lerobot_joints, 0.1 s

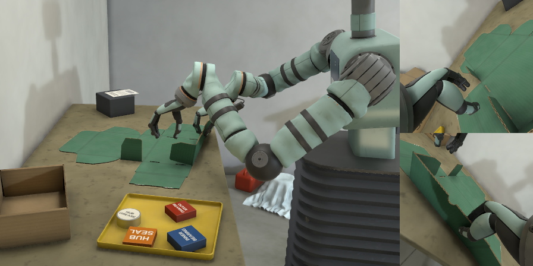R joints 54 35 -53 117 56 -110 102, 487 -58 46, 8 1 -100, 99 11 8, 1, tips 12 34 102, 14 47 104, 3 47 105. L joints 49 20 -18 103 57 -124 78, 569 129 101, 1 0 -100, -100 -1 -1, 39, tips 13 -14 104, 17 -66 106, 4 -65 105. Torso joints 221. Base. Camera 307 1300 537, 13 -93 -34, -99 -15 4
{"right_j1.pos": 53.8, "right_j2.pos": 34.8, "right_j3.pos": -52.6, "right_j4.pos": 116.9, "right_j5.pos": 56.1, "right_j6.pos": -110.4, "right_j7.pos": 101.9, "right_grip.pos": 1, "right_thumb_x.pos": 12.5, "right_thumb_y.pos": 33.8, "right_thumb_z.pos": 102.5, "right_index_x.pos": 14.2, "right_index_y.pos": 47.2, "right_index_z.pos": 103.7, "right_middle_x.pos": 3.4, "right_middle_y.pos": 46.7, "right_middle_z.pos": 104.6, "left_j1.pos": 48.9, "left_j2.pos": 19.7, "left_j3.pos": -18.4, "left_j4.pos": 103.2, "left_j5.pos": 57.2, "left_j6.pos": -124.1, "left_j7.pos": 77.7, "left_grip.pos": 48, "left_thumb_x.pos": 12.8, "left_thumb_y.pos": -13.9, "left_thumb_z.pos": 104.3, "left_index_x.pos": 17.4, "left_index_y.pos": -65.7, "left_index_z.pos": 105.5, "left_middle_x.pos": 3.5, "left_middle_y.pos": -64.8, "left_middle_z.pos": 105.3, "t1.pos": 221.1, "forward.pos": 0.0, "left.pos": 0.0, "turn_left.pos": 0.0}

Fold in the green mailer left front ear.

{"right_j1.pos": 53.7, "right_j2.pos": 34.7, "right_j3.pos": -52.7, "right_j4.pos": 116.8, "right_j5.pos": 56.0, "right_j6.pos": -110.2, "right_j7.pos": 101.8, "right_grip.pos": 5, "right_thumb_x.pos": 11.5, "right_thumb_y.pos": 32.3, "right_thumb_z.pos": 102.5, "right_index_x.pos": 13.2, "right_index_y.pos": 49.7, "right_index_z.pos": 103.7, "right_middle_x.pos": 3.3, "right_middle_y.pos": 49.7, "right_middle_z.pos": 104.6, "left_j1.pos": 48.9, "left_j2.pos": 19.7, "left_j3.pos": -18.4, "left_j4.pos": 103.3, "left_j5.pos": 57.2, "left_j6.pos": -124.1, "left_j7.pos": 77.8, "left_grip.pos": 39, "left_thumb_x.pos": 12.7, "left_thumb_y.pos": -17.2, "left_thumb_z.pos": 103.8, "left_index_x.pos": 17.4, "left_index_y.pos": -62.0, "left_index_z.pos": 105.5, "left_middle_x.pos": 3.6, "left_middle_y.pos": -62.9, "left_middle_z.pos": 104.8, "t1.pos": 221.1, "forward.pos": -0.1, "left.pos": 0.1, "turn_left.pos": 0.0}
